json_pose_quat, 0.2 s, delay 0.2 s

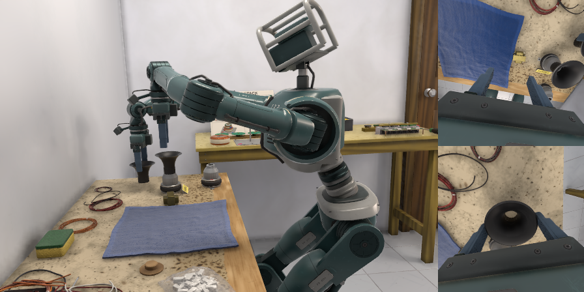R 609 -95 88, -2 1 -100, 9 -100 -1, 94. L 461 128 218, 0 0 -100, 17 -99 0, 68. Base. Camera 185 1216 422, 10 -98 -20, -99 -9 -4
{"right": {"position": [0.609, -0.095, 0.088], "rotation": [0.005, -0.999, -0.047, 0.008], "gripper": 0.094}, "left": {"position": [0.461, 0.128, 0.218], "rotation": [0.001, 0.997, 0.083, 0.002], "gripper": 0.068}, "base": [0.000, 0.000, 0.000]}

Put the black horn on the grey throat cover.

{"right": {"position": [0.584, -0.108, 0.166], "rotation": [0.005, -0.989, -0.149, 0.008], "gripper": 0.090}}
